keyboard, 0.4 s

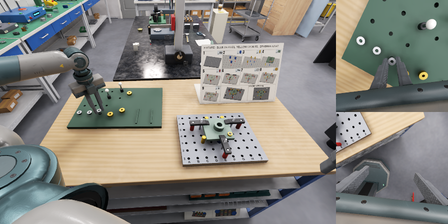R 429 345 127, 0 100 0, 86 0 -51, 128. L -339 521 538, 0 100 0, 74 0 67, 22. Base. Head 31 45. Camera 568, 0 71 71, 100 0 0

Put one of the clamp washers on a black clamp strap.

L> d64 r56 s10 q6 x22
